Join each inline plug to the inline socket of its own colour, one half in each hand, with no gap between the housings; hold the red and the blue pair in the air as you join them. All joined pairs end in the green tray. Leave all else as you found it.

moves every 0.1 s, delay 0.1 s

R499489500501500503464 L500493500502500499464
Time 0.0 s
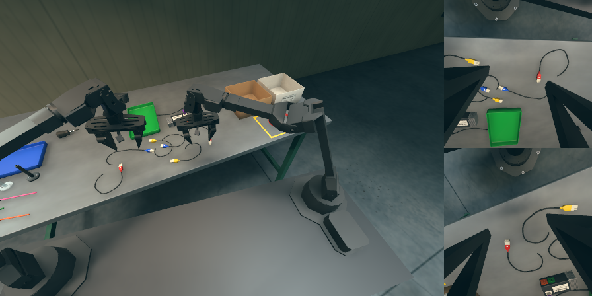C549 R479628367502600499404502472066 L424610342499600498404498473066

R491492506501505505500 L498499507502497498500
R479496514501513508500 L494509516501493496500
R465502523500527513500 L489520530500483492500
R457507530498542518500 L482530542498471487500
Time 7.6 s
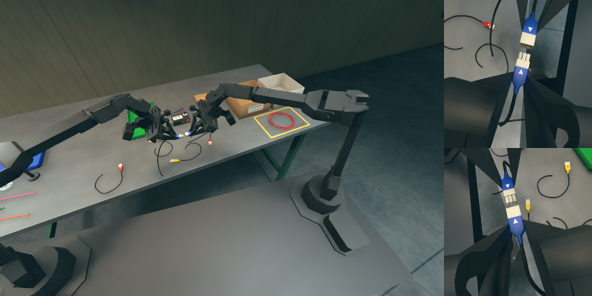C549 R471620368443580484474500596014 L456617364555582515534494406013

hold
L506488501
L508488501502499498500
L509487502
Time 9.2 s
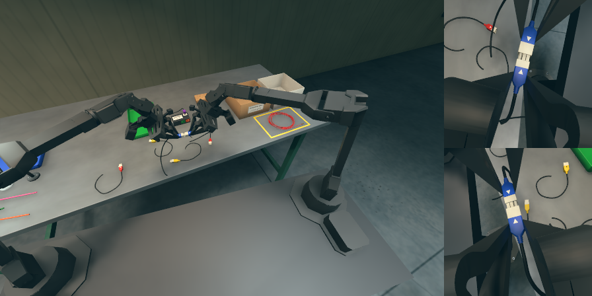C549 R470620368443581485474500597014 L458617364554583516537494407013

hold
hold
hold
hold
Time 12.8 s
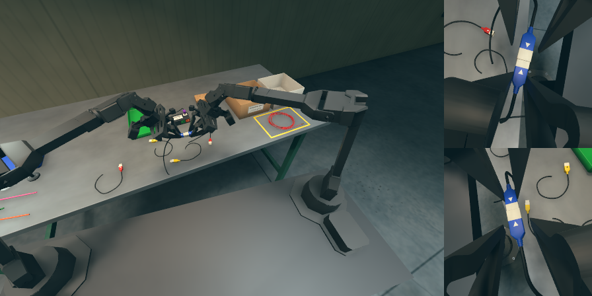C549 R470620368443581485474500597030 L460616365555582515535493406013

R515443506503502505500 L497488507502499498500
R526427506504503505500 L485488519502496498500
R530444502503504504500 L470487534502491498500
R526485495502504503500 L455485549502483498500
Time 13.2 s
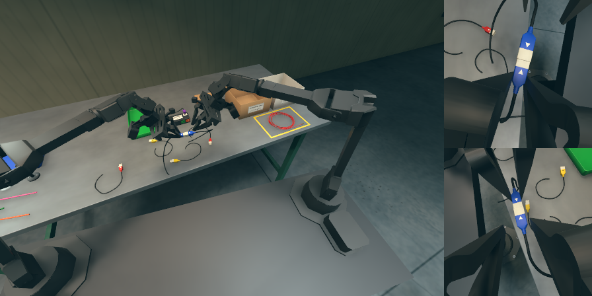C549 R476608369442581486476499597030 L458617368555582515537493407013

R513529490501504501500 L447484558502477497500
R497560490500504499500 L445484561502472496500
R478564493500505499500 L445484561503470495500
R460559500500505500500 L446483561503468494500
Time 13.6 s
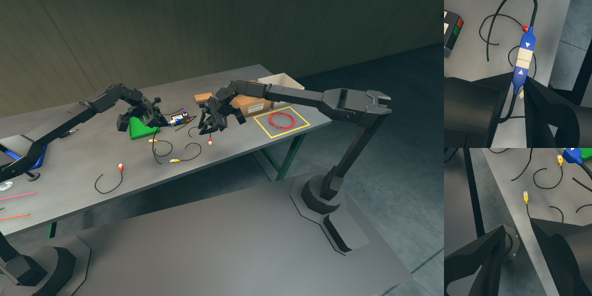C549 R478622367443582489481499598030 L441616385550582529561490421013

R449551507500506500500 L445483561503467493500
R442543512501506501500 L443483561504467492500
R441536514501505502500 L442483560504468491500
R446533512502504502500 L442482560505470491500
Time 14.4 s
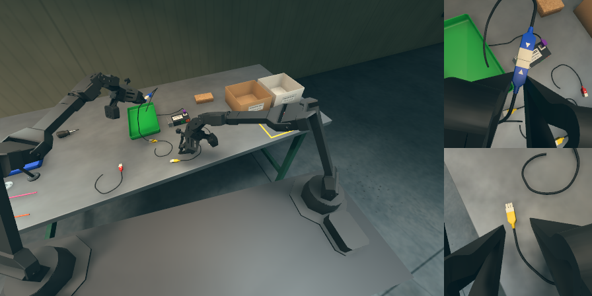C549 R453653372446584494490501599030 L407615420535575556593479470013

L478482524504496497500
L488483514
hold
R493487500
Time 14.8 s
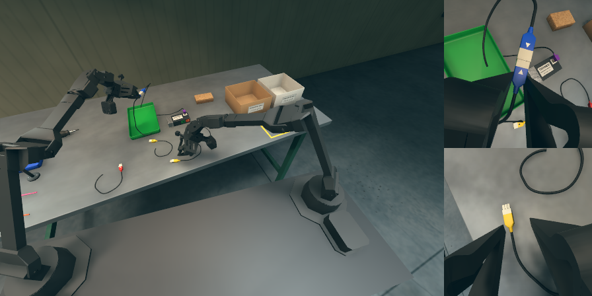C549 R452655372445583494490501600030 L402614425535574558594478473013

L500483502
hold
hold
hold
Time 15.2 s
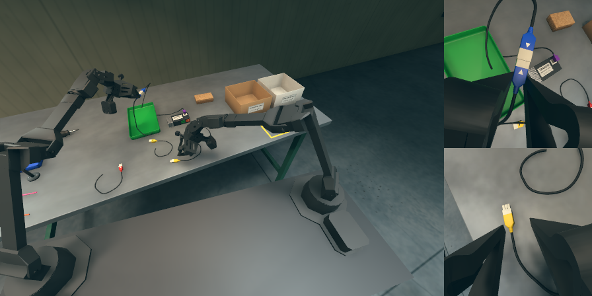C549 R452655372445583494490501600030 L402614425535574558593477473013

hold
hold
hold
hold
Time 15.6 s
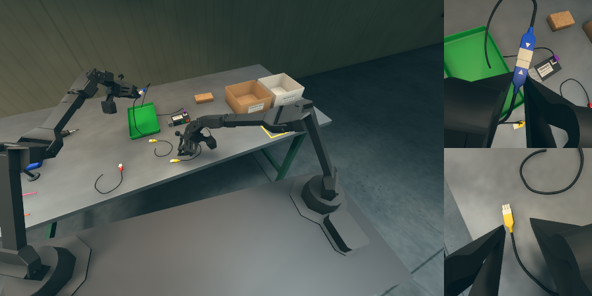C549 R452655372445583494490501600030 L402614425535574558593477473013

hold
hold
hold
L487488505
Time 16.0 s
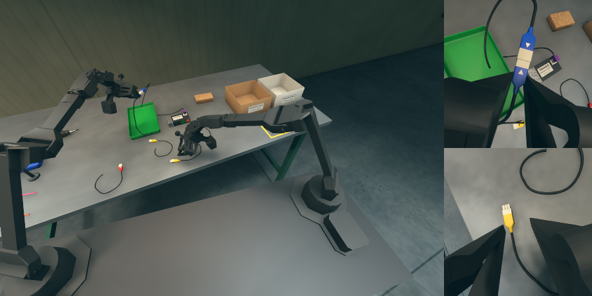C549 R452655372445583494490501600030 L402614425535574558593477473013

L475494508504500500500
L466509511503499500500
L463524511501498500500
L473540508497498501500
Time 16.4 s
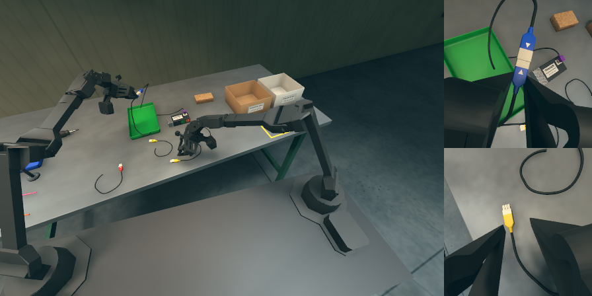C549 R452655372445583494490501600030 L394618428535573558594478472013

L487547505495499501500
L500546504494500501500
L506543505494500501500
L506543506495500502500
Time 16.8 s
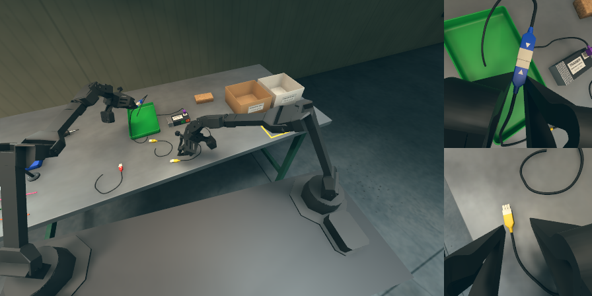C549 R452655372445583494490501600030 L390637429533579552594477476013

L507540507496500502500
L507537506497500501500
L506533504498500500500
L504524504
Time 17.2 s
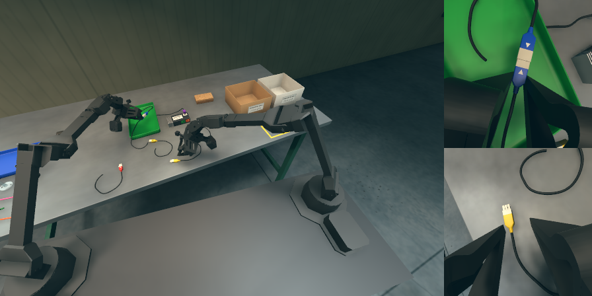C549 R452655372445583494490501600030 L392654429531583545595477478013

L503515504501500500513
L503507502
hold
L503496501502501500500
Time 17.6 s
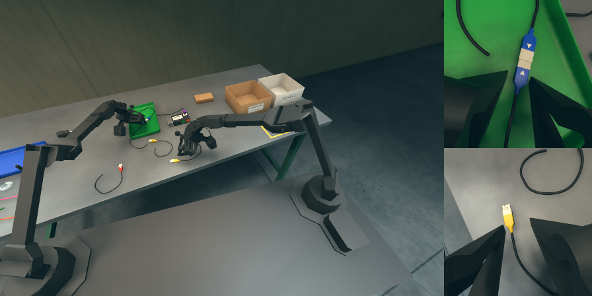C549 R452655372445583494490501600030 L392659430531584545595477478026

R493488499 L503492500
R491493497502500501500 L500472498503500500500
R488498493502500498500 L497449494504503502500
R486504490502500496500 L498432490508517510500
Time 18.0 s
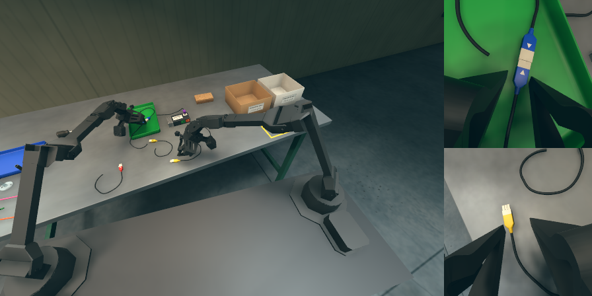C549 R451656372447584495491501600030 L391658429531584544595477478026

R486507487502500495500 L499419488514534520504
R489512488502499496500 L501423486517549528500
R492513491 L504432484517557531500
R494508495 L507443482516561532500
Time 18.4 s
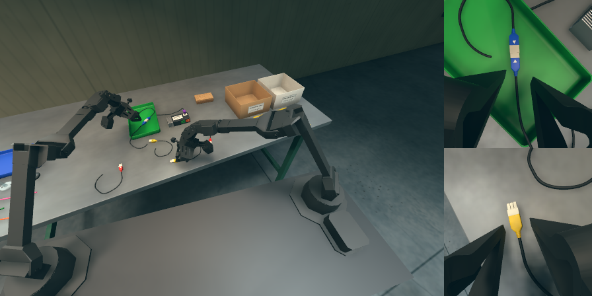C549 R449663368453588495490501600030 L390645423528588539576504436030

R494500499501500502500 L509450480515563532500
L509454480514564532500
L508457479513565531500
L508462478511566529500
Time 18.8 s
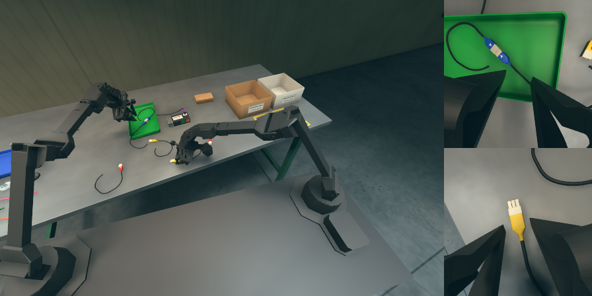C549 R449664368453588495490500600030 L392639416521594529507528404030

L508467476508567528500
L508470475506568527500
L509472475505568526500
L510473474504569525500
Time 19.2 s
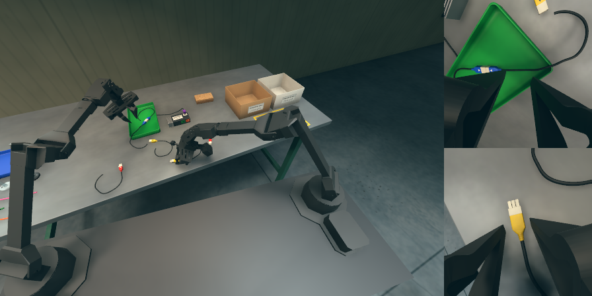C549 R449664368453588495490500600030 L394637409510598520431521431030

L510474473502569524500
L509475472500569523500
L508476471498569522500
L508476471496568521500
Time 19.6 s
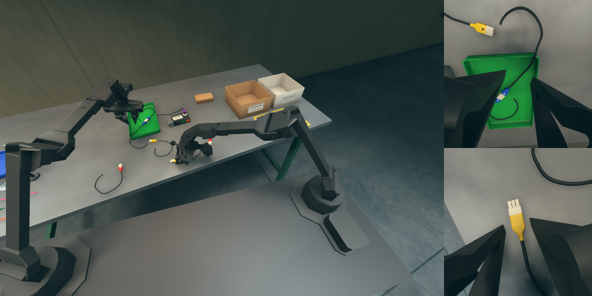C549 R449664368453588495490500600030 L396636400497599513400497503030

L508476470494567520500
L508477467492566519500
L507479465490565518500
L506483462489563517500
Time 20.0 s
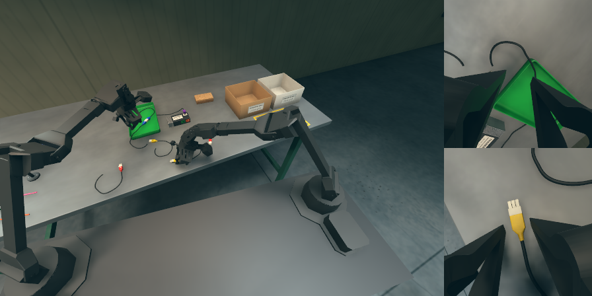C549 R449664368453588495490500600030 L399635391484598507433483573030

L505488462489557515500
L503495468492542511500
L502501477496526506500
L500499487500513503500
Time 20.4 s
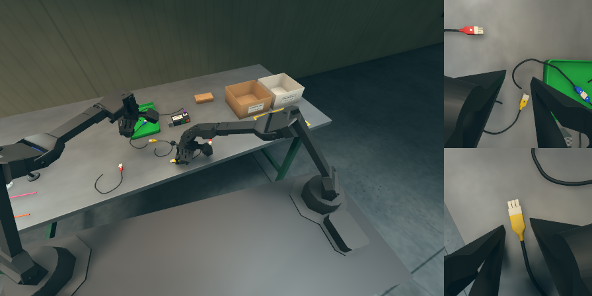C549 R449664368453588495490500600030 L400637380473596505482490598030

hold
hold
hold
R494492502500501502500 L501484500
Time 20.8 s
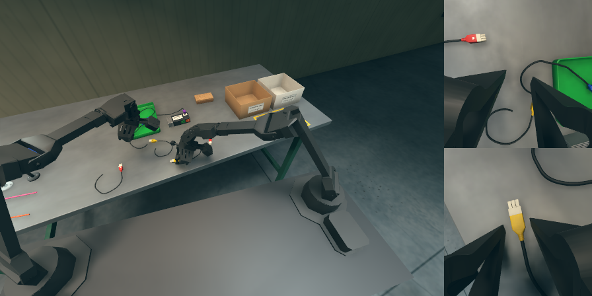C549 R449664368453588495490500600030 L400640378472596504486491599030

R493491505500501503470
R493490506
R493490504
R494490503501501503500
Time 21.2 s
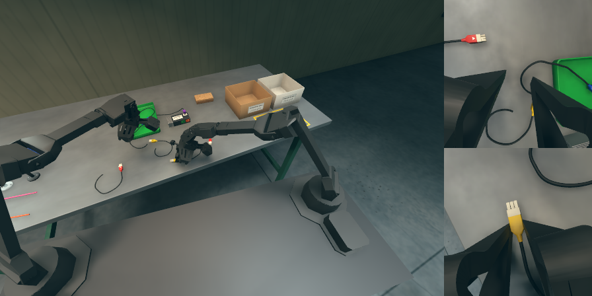C549 R448664368452588495491501600013 L399640378472596504486491599030

R495486503 L503484502
R494466502502500504500 L509489508503501499500
R494442501501500505500 L517494515
R495417501493497507500 L527500525
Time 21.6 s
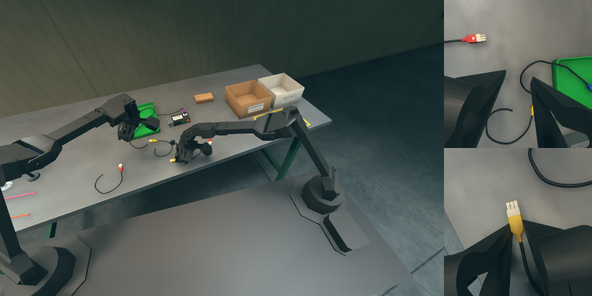C549 R449663368454589495491501600013 L401639380472596505486491599030

R496399502483495510500 L535505530502501499500
R505404505472493510500 L539506534502501499500
R516418508463492508500 L539508535502502499500
R530429509459490507500 L533510530
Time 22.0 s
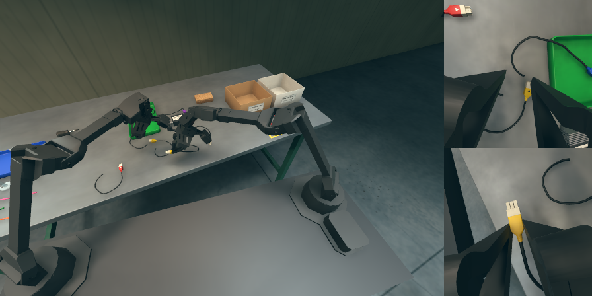C549 R450640367451582469484526595013 L411644389472596505486491599030

R542443508456488506500 L525512523
R554460506456486504500 L517511516
R562470507456486503500 L511507512503500498500
R566478507460487502500 L507500509
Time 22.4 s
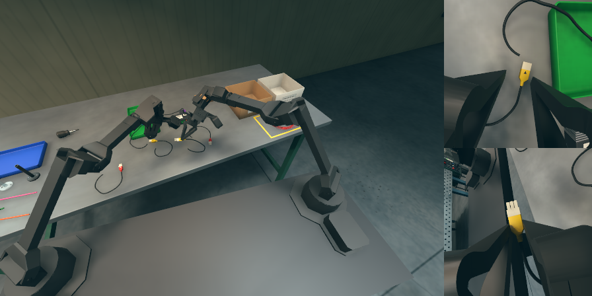C549 R465628370457556429472567569013 L416652394472596504487492599030

R566483506466488502500 L505494506
R556480505478492503500
R544477502488495504500
R527475500
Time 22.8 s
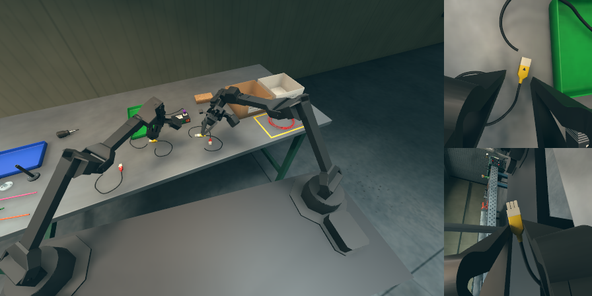C549 R484627372465531411468585542013 L417653395473596505487492599030

R515474498
hold
hold
hold
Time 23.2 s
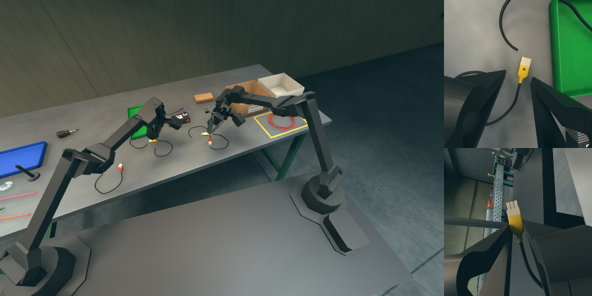C549 R487625372466529411467585540013 L417653395473596505487492599030

hold
R501482500
hold
hold
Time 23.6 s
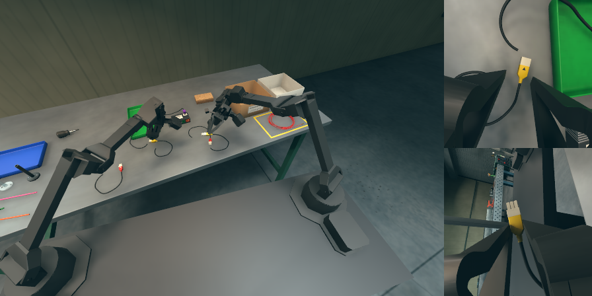C549 R487625372466529410467585540013 L417653395473596505487492599030

hold
hold
hold
hold
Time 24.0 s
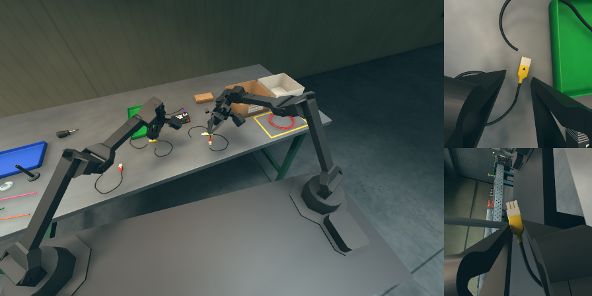C549 R487625372466529410467585540013 L417653395473596505487492599030

hold
hold
hold
hold
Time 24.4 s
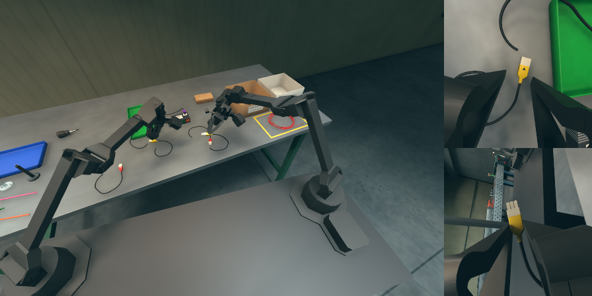C549 R487625372466529410467585540013 L417653395473596505487492599030

L499498505
L496506507502499499500
L494514508
L492518508500498499500
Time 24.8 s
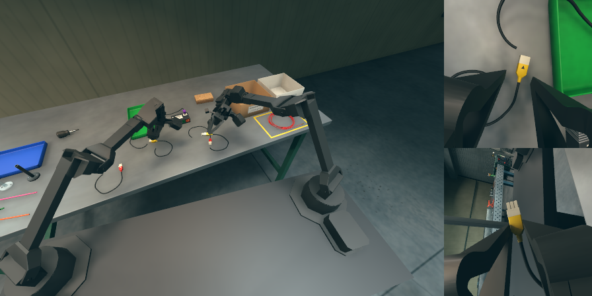C549 R487625372466529410467585540013 L417656396473596506488491599030

L492519508
L494516508501498499500
L496509507
hold
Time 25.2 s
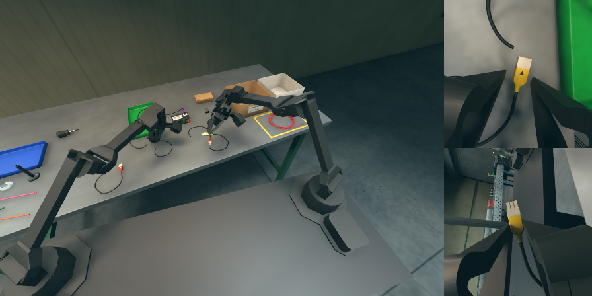C549 R487625372466529410467585540013 L415663398473596504487492599030

hold
hold
L498496503502498499470
hold
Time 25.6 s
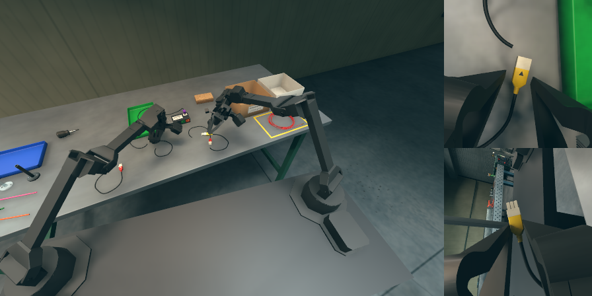C549 R487625372466529410467585540013 L415664398473596504487492599015

hold
hold
R495483499 L498482501502500499500
R486482497502500503500 L498460499503501499500
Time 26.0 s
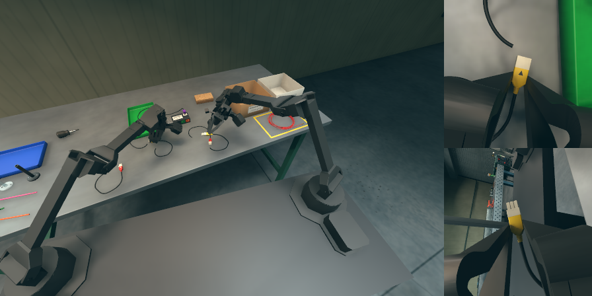C549 R487625372466529410467585540013 L415664398473596504486492599014

R478481495 L499438499506511499500
R474481492 L502419501511526500500
R477484492 L505412503517542503500
L508417499520554508500
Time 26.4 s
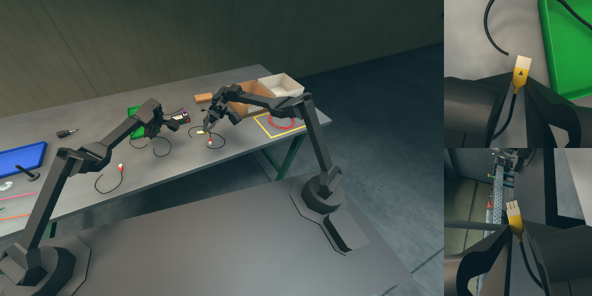C549 R481622370466529411466585541013 L414649398474595514509488599014

R492488498 L511427493522560513500
L512435487523562519500
L513443482524562525500
L515451478524561531500
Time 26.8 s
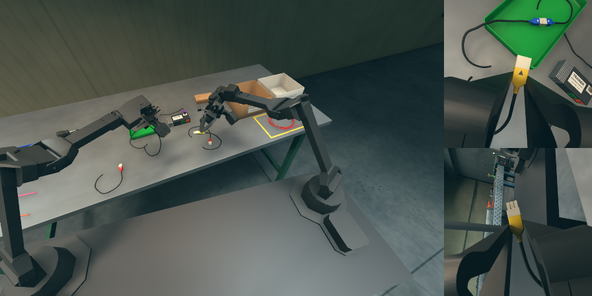C549 R480621370466529411466585541013 L417633395478584549571479567014

L519458475525559537500
L521464473526556542500
L523470472528551547500
L523473472529547552500
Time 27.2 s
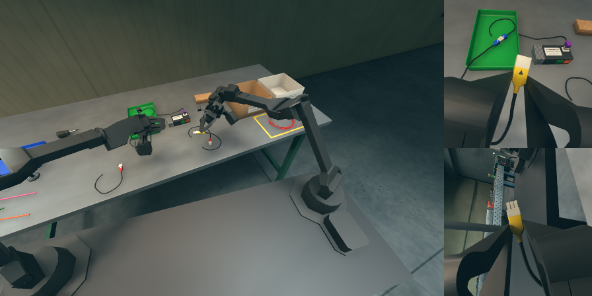C549 R480621370466529411466585541013 L422626387486560579599510510014

L523476472530541555500
L524477474532536559500
L525477474534530561500
L527478475536525563500
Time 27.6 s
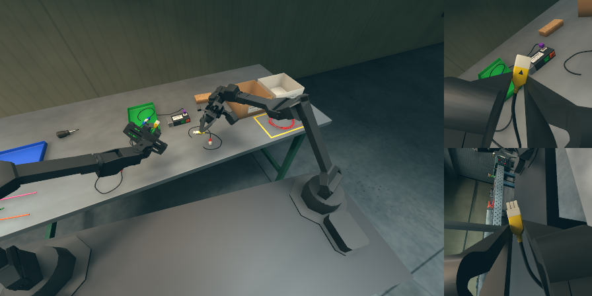C549 R480621370466529411466585541013 L429623379495526596570569485014

L531480474536519564500
L535483473537513563500
L541480473538507558500
L548479475537503551500
